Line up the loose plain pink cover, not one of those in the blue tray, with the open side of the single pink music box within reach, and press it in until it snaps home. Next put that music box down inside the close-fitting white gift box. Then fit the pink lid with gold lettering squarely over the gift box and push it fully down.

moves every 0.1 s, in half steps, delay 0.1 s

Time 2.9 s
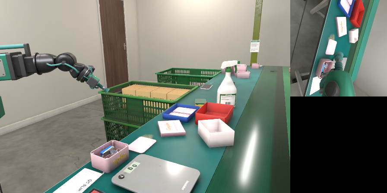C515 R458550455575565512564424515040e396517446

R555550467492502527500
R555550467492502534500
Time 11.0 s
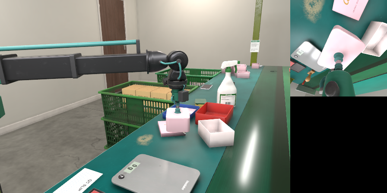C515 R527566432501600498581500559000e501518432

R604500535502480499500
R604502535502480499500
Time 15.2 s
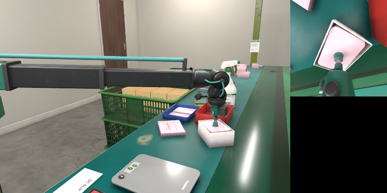C515 R563587445499600500566500576040e539537443

R495464503
R474448515
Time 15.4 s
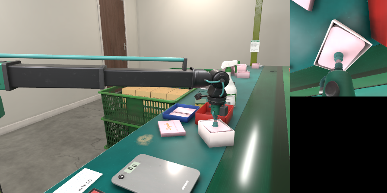C515 R563586445499600500566501576040e538536443

R453444530
R430460543
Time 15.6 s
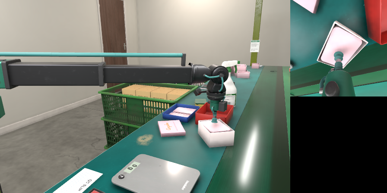C515 R560579447499600500565500576040e533528446

R415482553
R410498557
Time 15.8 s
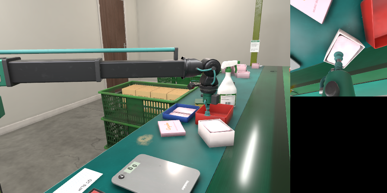C515 R551575452499600500566500576040e524526451

R410504557
R410514557
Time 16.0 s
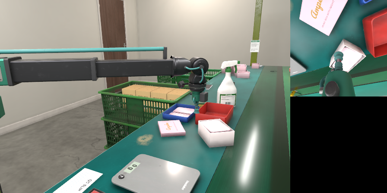C515 R542575458500600500566500576040e514526457

R414522554
R427538545
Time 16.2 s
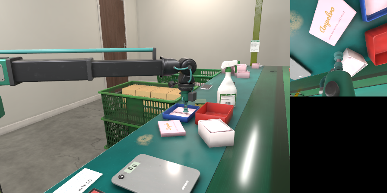C515 R534576463500600500565500576040e510527459

R441552538500500500500
R469550521
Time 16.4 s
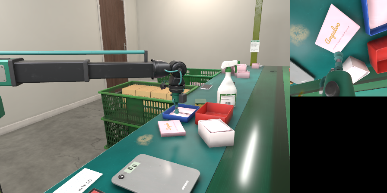C515 R526580468500600500565500576040e501531464

R487540509
R497520502
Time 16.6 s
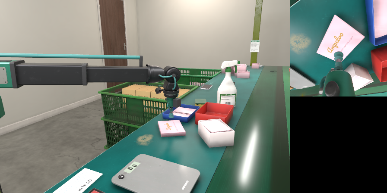C515 R522586470500600500566500576040e497536466

hold
hold
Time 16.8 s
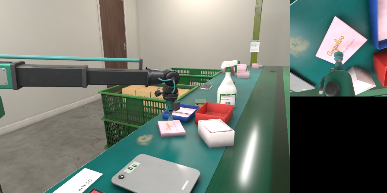C515 R521589471500600500566500576040e497538466

R500514500
R500528500
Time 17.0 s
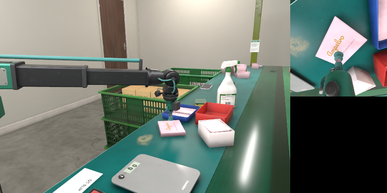C515 R521589471500600500566500576040e497538466

R500532500
R500530500
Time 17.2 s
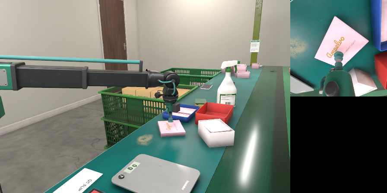C515 R521591471500600500566500576040e497541466

R500522500
R500516500
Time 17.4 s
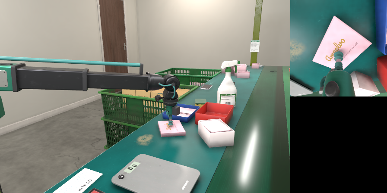C515 R521595471500600500566500576040e497544466

R500510500
hold
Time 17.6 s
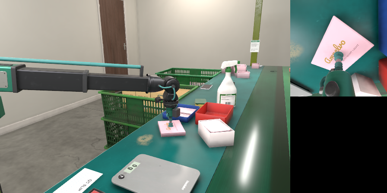C515 R521597471500600500566500576040e497545466

hold
R499502498500500500460
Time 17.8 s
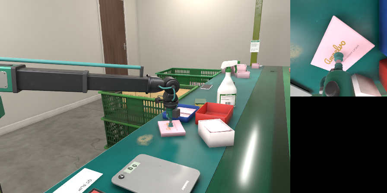C515 R521597471500600500566500576040e497546466

hold
hold
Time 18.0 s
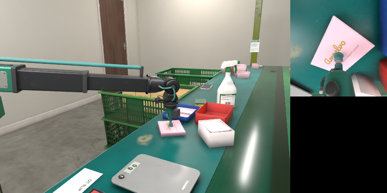C515 R521597471500600500566500576040e497546466

R500502500
hold
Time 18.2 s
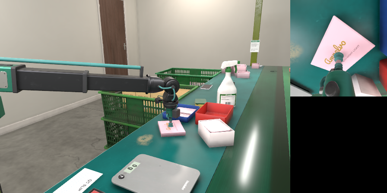C515 R521597471500600500566500576000e497546466

hold
hold
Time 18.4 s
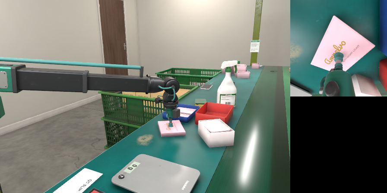C515 R521597471500600500566500576000e497546466

hold
R500484500
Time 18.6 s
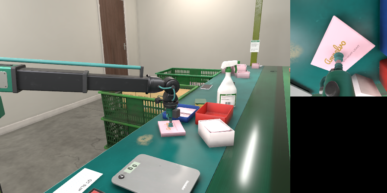C515 R521597471500600500566501576000e497546466

R502462499
R507432495
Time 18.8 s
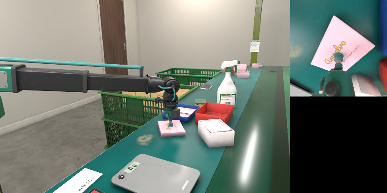C515 R521595471500600500566500576000e497542466

R517416489
R542422473500498500500
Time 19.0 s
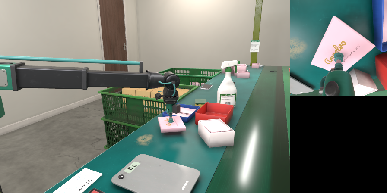C515 R522589470500600500566500576000e497539466

R568438458500496500500
R586460446
